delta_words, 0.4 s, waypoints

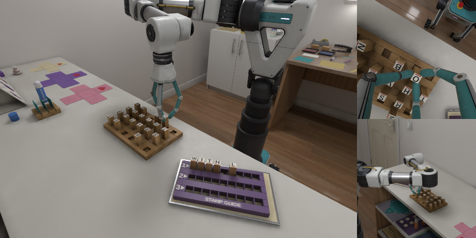R -48 408 623, 0 100 0, 72 0 -69, 17, tips 0 -14 199, 14 7 199, -13 7 199. Base. Camera 477, 0 56 83, 100 0 0

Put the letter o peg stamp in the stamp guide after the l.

R right 19 up 49 near 19 cw 18 close 15t500503499i494497498m506497498 B500500500
